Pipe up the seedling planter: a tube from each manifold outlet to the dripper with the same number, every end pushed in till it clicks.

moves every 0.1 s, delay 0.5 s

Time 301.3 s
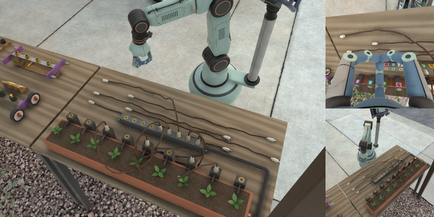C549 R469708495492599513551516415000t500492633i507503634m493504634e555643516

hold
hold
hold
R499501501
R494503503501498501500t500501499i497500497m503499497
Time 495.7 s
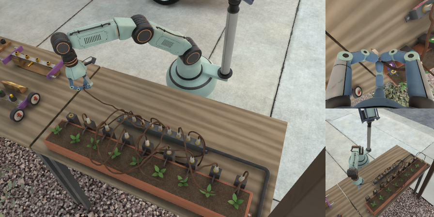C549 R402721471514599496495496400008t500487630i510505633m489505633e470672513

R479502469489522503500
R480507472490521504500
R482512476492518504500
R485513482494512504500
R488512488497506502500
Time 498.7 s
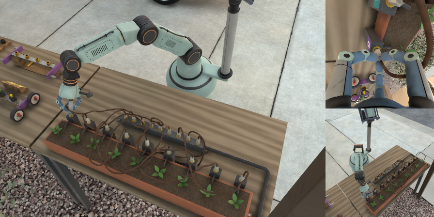C549 R386731445476592471440462429008t500488631i510505634m489505634e475671509

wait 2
R500506500t500505497i487493491m513494491
R499508499t500509494i483490486m517491486
R499509499i482490485m518491486
R499510499
R500511500
R500513500
R499514499
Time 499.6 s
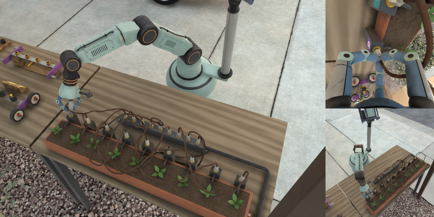C549 R386731445476592471440462429008t500488631i510505634m489505634e475670509

R499515499
R500517499
R500514500
R500515500
hold
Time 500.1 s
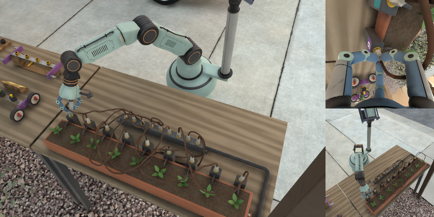C549 R386732445475592470441461429008t500488631i510506634m489506634e475670509

hold
R499507500t500506496i484490487m516490487
R499501500t500501499i493495493m508495493
R499498500t500494502i503501498m498501498
R500496500t500493502i507504499m495504499
R501494502t500492503i507505500m494504500
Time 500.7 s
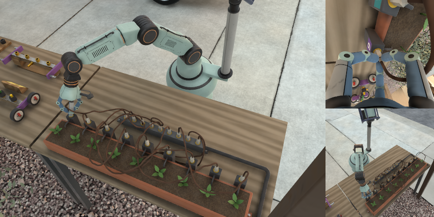C549 R386733444475592470441461429008t500489630i510507633m489507634e475670508

R502495503t500496501i507504501
R503496503i505503500
R504497504i503502500
R503498503
hold
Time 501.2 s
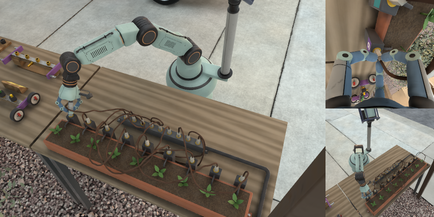C549 R386733444476593471440463429013t500484631i512506632m488507632e474671508

Ri500501501
hold
R501498500
R502491502i499501500
R504482504i499500500
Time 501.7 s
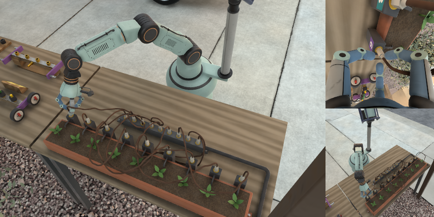C549 R387731446476593471440462429024t500480632i518510632m483510633e476669510

R506472507
R509464511
R517460520
R525461528
R533468537
R537475542i500499500
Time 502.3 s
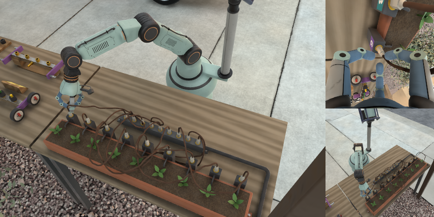C549 R388727447476593471440463429023t500480632i517510633m483510633e477668510

R539481543
R540484543
R536487539
R531489534
R526491529
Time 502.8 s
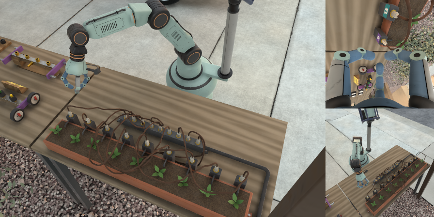C549 R400707459476593471441462429023t500480632i517510633m483510633e491655519

R521493523
R516495518
R510497512
R505498506
hold
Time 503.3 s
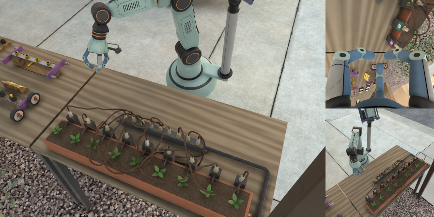C549 R421699481475592471441462429023t500480632i517509633m483510633e516643532

hold
hold
hold
hold
hold
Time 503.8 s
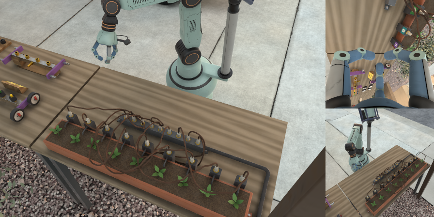C549 R429696489476593471440462429023t500480632i517509633m483510633e526642535

hold
hold
hold
hold
hold
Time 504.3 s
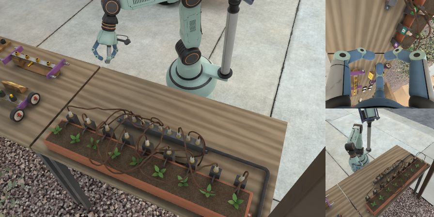C549 R429696489476593471440463429023t500480632i517509633m483510633e526642535

hold
hold
hold
hold
hold
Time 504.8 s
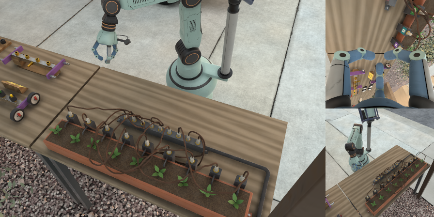C549 R429696489476593471440463429023t500480632i517509633m483510633e526642535

done
